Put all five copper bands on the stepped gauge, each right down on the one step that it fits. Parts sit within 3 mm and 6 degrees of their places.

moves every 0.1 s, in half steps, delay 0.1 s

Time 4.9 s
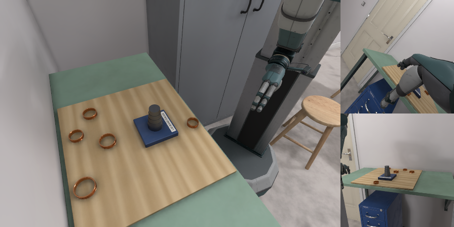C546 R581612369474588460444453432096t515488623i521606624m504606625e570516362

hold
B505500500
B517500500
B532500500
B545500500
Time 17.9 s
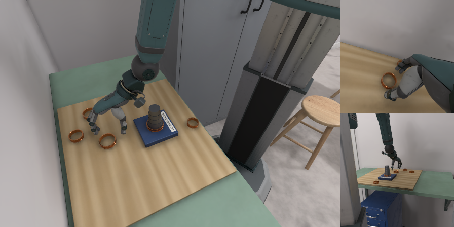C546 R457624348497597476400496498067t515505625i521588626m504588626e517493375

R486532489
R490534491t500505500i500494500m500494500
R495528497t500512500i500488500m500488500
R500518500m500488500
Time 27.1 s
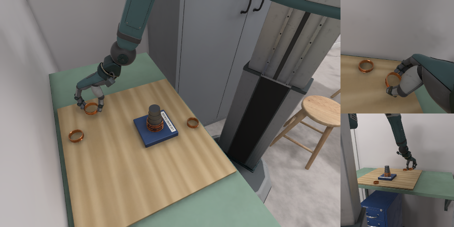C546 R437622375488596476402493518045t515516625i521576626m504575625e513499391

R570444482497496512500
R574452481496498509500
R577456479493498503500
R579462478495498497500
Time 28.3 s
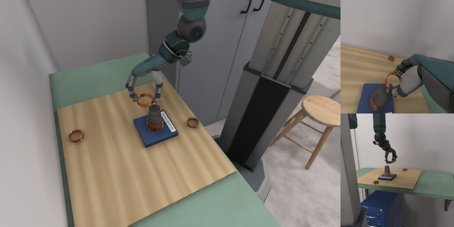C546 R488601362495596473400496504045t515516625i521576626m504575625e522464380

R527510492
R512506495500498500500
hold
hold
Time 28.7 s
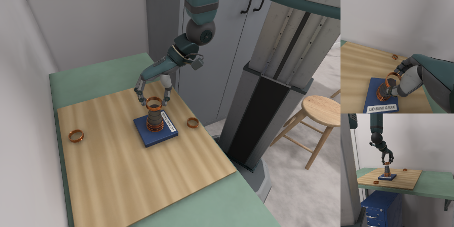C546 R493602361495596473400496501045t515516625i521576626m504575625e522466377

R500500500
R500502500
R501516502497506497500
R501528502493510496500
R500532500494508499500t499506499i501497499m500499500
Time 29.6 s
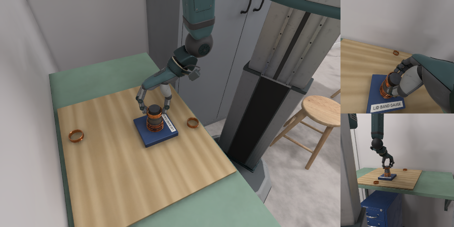C546 R493612361496595470400498506044t514516624i522576625m504575626e519475377

R500516502
R500514502
R500516500
R500516500
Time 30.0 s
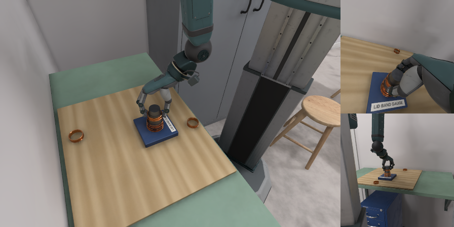C546 R493616361496595470400498506044t514517624i522576625m504575626e518479376

R500514500t501504500i499498500
R500510500t500501500i500499500m500499500
Rt500499500i500501500m500501500
Rt500497500i500503500m500504500
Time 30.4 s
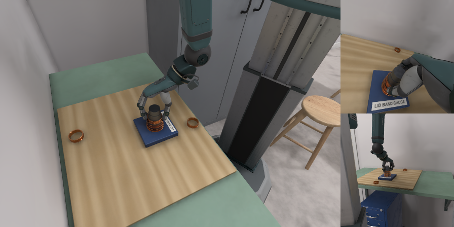C546 R493618361496595470400498506045t514516624i522576625m504575626e518482376

Rt500495500i500505500m500506500
Rt500493500i500507500m500508500
Rt501496500i500505500
Ri499503500
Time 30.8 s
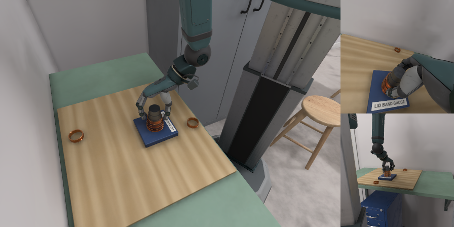C546 R493618361496595470400498506057t514510624i522582625m504582626e518482376

hold
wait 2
R500474500
R500446500
R498424501498504501500
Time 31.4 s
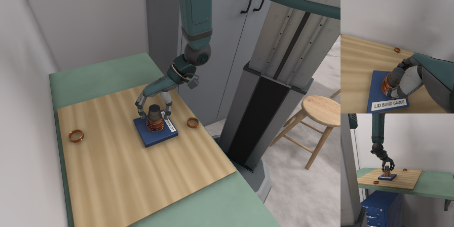C546 R493616361496595470400497506059t515510624i521584625m504584626e518480376

R490410500494506501500
R472408495493506503500
R452416493495506505500
R428442491496504507500
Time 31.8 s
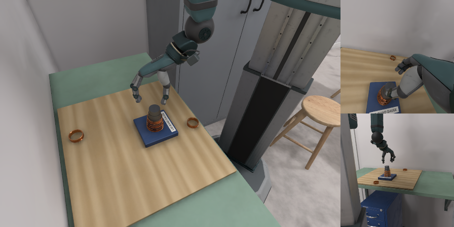C546 R490598360493594467401496510059t515510624i521584625m504584626e523462379

R409472486497502512500
R400500487501498513500
R398520486505496512500
R402536487508494508500
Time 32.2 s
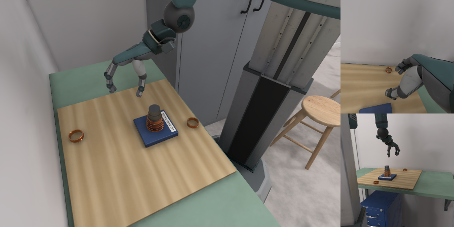C546 R471590358486593466401489512059t515510624i521584625m504584626e524459380

R406546488510494502500
R410556489509496496500
R414564490508498492500
R420572491507498489500
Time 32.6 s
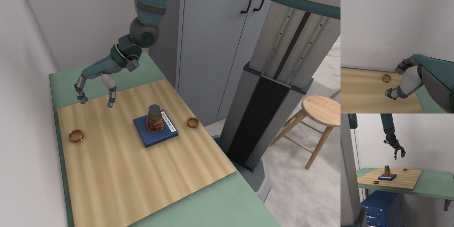C546 R448602354487595472401488506059t515510624i521584625m504584626e517478380

R430576494505500489500
R445572497504500491500
R461564499
R477548501500500498500
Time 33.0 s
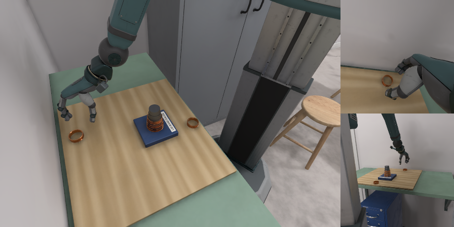C546 R435615353495597475400496505059t515510624i521584625m504584626e515494380

R487532501
R496516501
hold
hold
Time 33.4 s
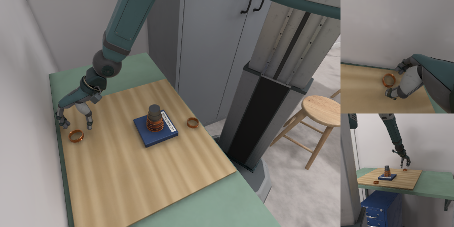C546 R432623353496597476400497506059t515510624i521584625m504584626e515504381

R491512494
R482526490
R484536490
R489534493500498502500t500507500i500494500m500494500
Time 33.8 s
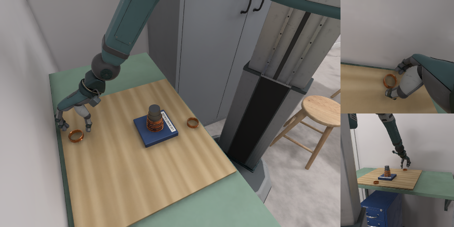C546 R430626351496597475400497505059t515510624i521584625m504584626e516509380

R497526497t500513500i500488500m500488500
R500518500i500488500m500488500
R500510500500500500500t500502500i500499500m500499500
Rt500504499i500499499m500501499
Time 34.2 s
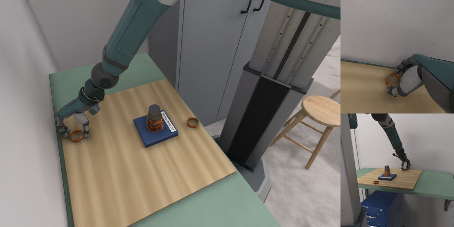C546 R428631350495597476400496505042t515518625i521575626m504575626e517518381

hold
Rt500506499i500496499m500499499
R500502500t500504500m500498500
hold
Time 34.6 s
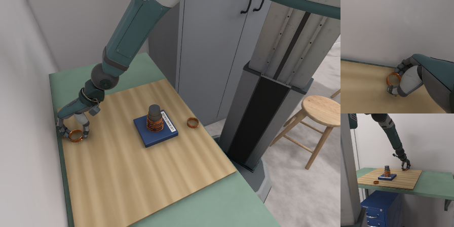C546 R428632350495597476400496505042t515519624i521576625m504575625e518518381

R502498500i500496500
R506482499
R512460501500500502500
R532440505499500506500
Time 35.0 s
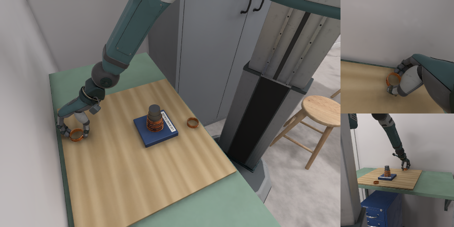C546 R429629351495597475400496505041t515518624i521575625m504575625e517516380

R553432509498500510500
R569434510495500511500
R578442510495500513500
R582452511495500511500
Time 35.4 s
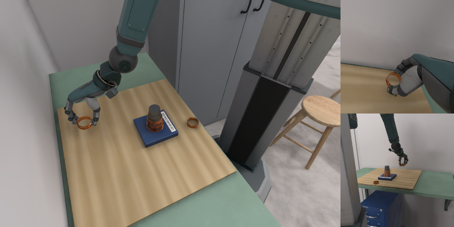C546 R441615353487595473401488505041t515518625i521575625m504575625e515493380

R586458510497500505500
R588462511497500497500
R588466511498502491500
R588472511500500490500
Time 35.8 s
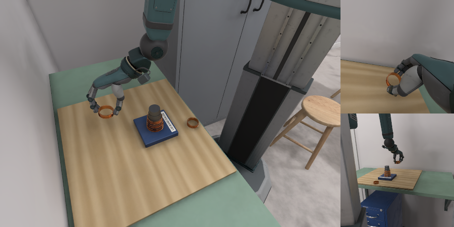C546 R460606356484594470401485506041t515518625i521575625m504575625e517478379

R590478511503498488500
R590484511505496487500t501505499
R590490511505494489500
R582498509504494493500
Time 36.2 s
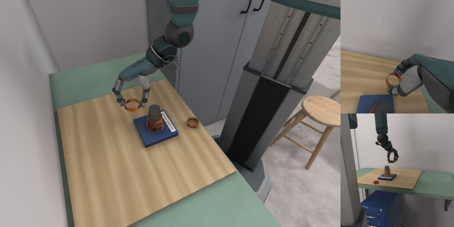C546 R480601359492596472400493504041t515519624i521575625m504575625e521467379

R568504508503494497500
R546508505502496499500
R526510502
R512506501
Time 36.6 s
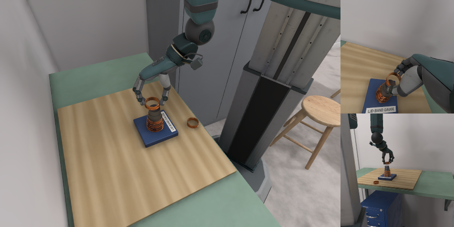C546 R493602361495596474400495500041t515519624i521575625m504575625e522465377

hold
R500500500
hold
R500502500
R498512500500500498500
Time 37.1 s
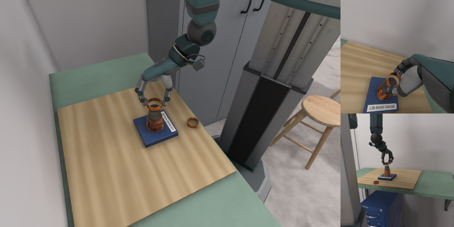C546 R494603361495596474400495500041t515519624i521575625m504575625e522466377

R498524500499502498500
R500528500
R500526500500500500500
R500520500
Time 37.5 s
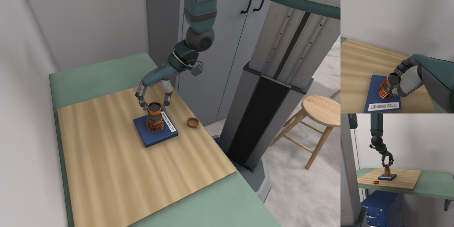C546 R493608361496596474400496501041t515519624i521575625m504575625e521470377

R500516500
R500514500
R500516500
R500518500
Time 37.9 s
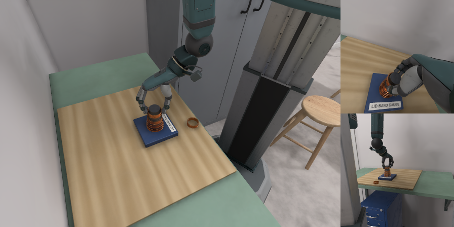C546 R493611361496596474400496501041t515519624i521575625m504575625e519474376

R500516500t500504500i499498500m501500500
Rt500501500i500499500m501500500
R500502502t500499500i500501500m500501500
Rt500497500i500503500m499503500
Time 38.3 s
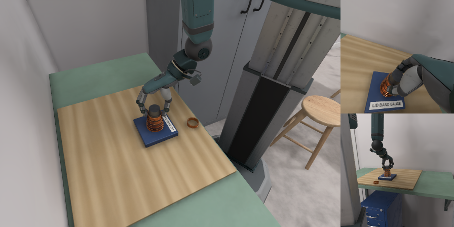C546 R493614361496596474400496501042t515518624i521576625m505575625e519477376

R500500500t500495500i500505500m499505500
Rt500494500i500506500m500506500
Rt500496500i500503500
hold
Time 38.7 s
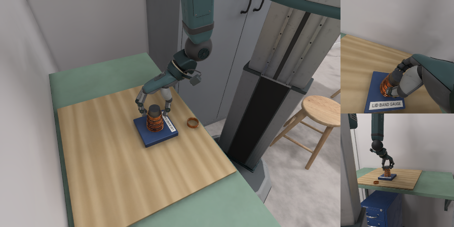C546 R493614361496596474400496501053t515513624i521581625m504581625e519477376

hold
hold
R500474500
R502448500498502500500
R509430504496504499500
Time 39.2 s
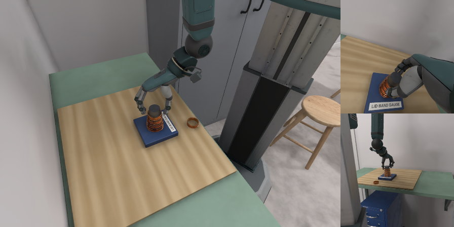C546 R493610361496596474400496501054t515512624i521582625m504582625e519475376

R519426507494506501500
R543442510494506501500
R564470515494506501500
R574504518
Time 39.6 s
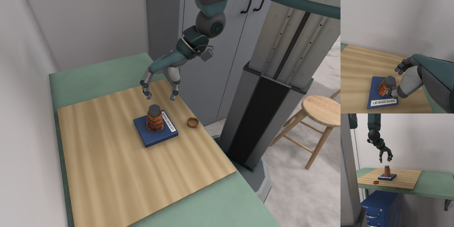C546 R500597363495595470400496506054t515512624i521582625m504582625e524461378

R576532518
R570546517502496499500
R566554516506492499500
R561560512508488500500
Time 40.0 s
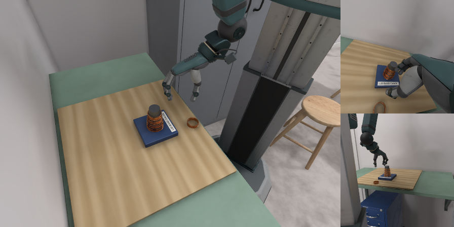C546 R516603367495595470400496505054t515512624i521582625m504582625e521470376

R555564511508488500500
R547566509508490500500
R537562509506492499500
R523544506
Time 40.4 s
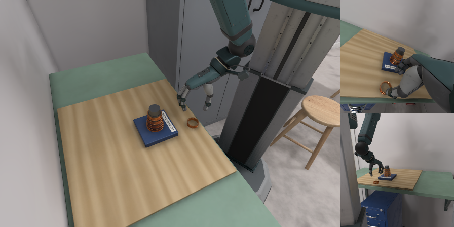C546 R527618369497597475400496496054t515512624i521582625m504582625e518489373

R514528503502498500500
R506514501
hold
hold
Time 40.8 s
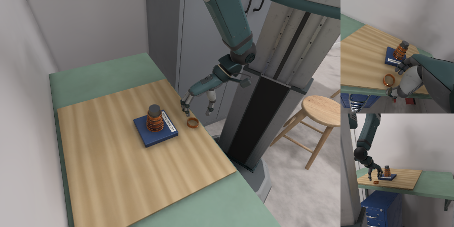C546 R530623370497597476400496494054t515512624i521582625m504582625e517498373

hold
R491512494500498500500
R483524486
R482532488500498500500
R490534491t500507500i500494500m500494500
